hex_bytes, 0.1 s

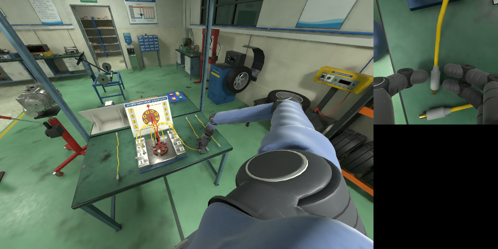R 116 915 727, -26 96 -5, -12 2 99, 25, tips 0 -24 159, 15 23 160, -15 23 160. Base. Head -40 39. Camera 1731, 0 64 77, 100 0 0

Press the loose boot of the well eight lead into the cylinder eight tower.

800800800800800800D5C800800800800800800800800800800800800800800
